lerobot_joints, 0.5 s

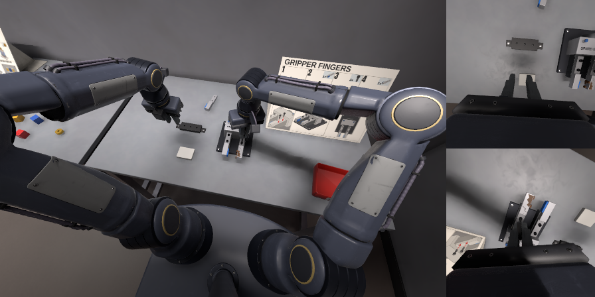R joints -4 50 51 91 -51 79 -137, 429 28 122, 0 0 -100, -45 89 0, 4. L joints 15 2 12 113 -24 54 8, 404 290 165, 21 0 -98, 1 -100 0, 23. Torso joints 526. Base. Head 13 58. Camera 40 16 644, 51 12 -85, 23 -97 0
{"right_j1.pos": -3.8, "right_j2.pos": 50.2, "right_j3.pos": 50.7, "right_j4.pos": 90.7, "right_j5.pos": -51.2, "right_j6.pos": 78.8, "right_j7.pos": -137.2, "right_grip.pos": 4, "left_j1.pos": 15.2, "left_j2.pos": 2.1, "left_j3.pos": 12.0, "left_j4.pos": 112.8, "left_j5.pos": -24.2, "left_j6.pos": 53.7, "left_j7.pos": 7.9, "left_grip.pos": 21, "t1.pos": 525.6, "forward.pos": 0.0, "left.pos": 0.0, "turn_left.pos": 0.0, "pan.pos": 13.1, "tilt.pos": 58.4}

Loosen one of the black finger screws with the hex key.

{"right_j1.pos": -9.7, "right_j2.pos": 46.2, "right_j3.pos": 40.4, "right_j4.pos": 88.9, "right_j5.pos": -43.9, "right_j6.pos": 75.3, "right_j7.pos": -92.5, "right_grip.pos": 0, "left_j1.pos": 15.2, "left_j2.pos": 2.1, "left_j3.pos": 12.0, "left_j4.pos": 112.8, "left_j5.pos": -24.2, "left_j6.pos": 53.7, "left_j7.pos": 8.0, "left_grip.pos": 21, "t1.pos": 525.7, "forward.pos": 0.0, "left.pos": -0.1, "turn_left.pos": 0.0, "pan.pos": 13.1, "tilt.pos": 58.3}
